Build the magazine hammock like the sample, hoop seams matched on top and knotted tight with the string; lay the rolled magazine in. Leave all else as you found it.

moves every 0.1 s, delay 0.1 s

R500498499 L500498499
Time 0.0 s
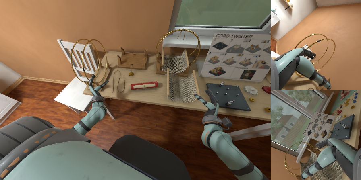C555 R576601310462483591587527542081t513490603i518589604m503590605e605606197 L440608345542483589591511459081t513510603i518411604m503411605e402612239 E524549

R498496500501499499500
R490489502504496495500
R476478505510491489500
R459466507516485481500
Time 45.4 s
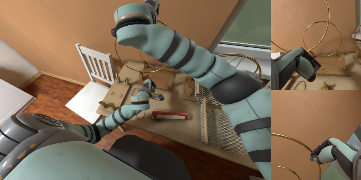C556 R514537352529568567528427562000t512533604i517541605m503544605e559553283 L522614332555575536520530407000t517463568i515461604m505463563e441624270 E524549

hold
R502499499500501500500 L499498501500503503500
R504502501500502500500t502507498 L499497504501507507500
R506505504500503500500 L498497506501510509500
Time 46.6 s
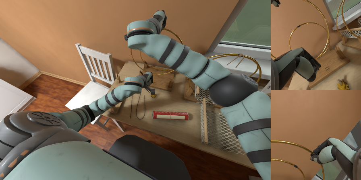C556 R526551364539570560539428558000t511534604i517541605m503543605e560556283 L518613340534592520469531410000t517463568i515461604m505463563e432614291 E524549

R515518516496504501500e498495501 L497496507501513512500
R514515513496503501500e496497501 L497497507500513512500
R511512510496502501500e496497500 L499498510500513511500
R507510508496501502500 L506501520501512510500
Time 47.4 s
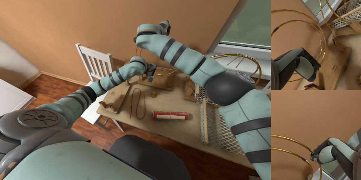C556 R534564374541577549545437563000t511534604i517541605m503543605e557555283 L522615356512598514435519426000t517463568i515461604m505463563e434599310 E524549

R501500499 L524511542
L523515539
L521522534
L514532522
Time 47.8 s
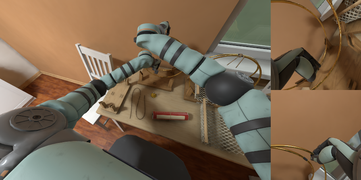C556 R534565375540578547545438564000t511534604i517541605m503543605e556554283 L532622375512598513435518426000t517463568i515461604m505463563e448594315 E524549

L505536507
L498526490
L493513478
L491504473
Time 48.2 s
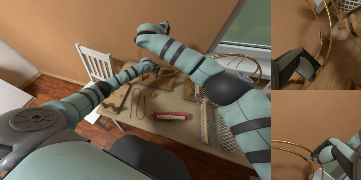C556 R534565374540578547545438564000t511534604i517541605m503543605e556554283 L534636378512598514435519426000t517463568i515461604m505463563e453595314 E524549

L492500472
R501498498499500501500 L493499474
L493499478
R501498498500500500500 L496498486500500500500
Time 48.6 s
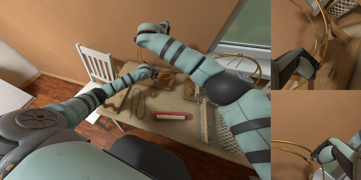C556 R534565375540579547546439564000t511534604i517541605m503543605e556554283 L531637369513598515436519426000t517463568i515461604m505463563e446602309 E524549

hold
hold
hold
hold
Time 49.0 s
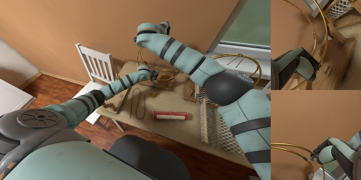C556 R534565375540579547546439565000t511534604i517541605m503543605e556554283 L530637365513598514436519426000t517463568i515461604m505463563e444603307 E524549

hold
R501497497
L501498498
hold
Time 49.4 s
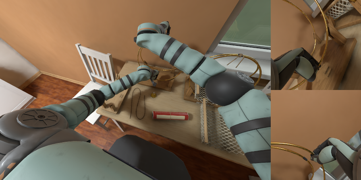C556 R535565374540579547546439565000t511534604i517541605m503543605e557554283 L530637365513598514436519426000t517463568i515461604m505463563e444603307 E524549

hold
hold
R500497498500499500500
R500497498500497500500
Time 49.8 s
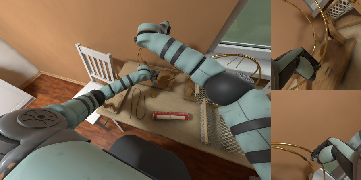C556 R535565374540579547546439565000t511534604i517541605m503543605e557554283 L530637365513598514436519426000t517463568i515461604m505463563e444603307 E524549

R500498498500497500500
R500498498500497500500
hold
hold
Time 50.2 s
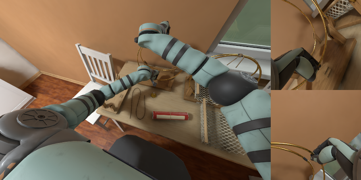C556 R534565375538579548542439567000t511534604i517541605m503543605e559555283 L530637365513598514436519426000t517463568i515461604m505463563e444603307 E524549

hold
R500498498
hold
R500501498 L500500499
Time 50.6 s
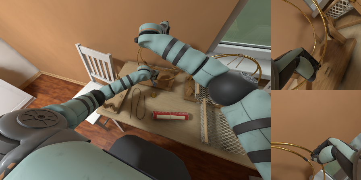C556 R534565375538579548542439567000t511534604i517541605m503543605e559555283 L530637365513598514436519426000t517463568i515461604m505463563e444603307 E524549

R499504497 L500502499
R500505497 L500503499
R500504497 L500502498
R500503497 L500501497
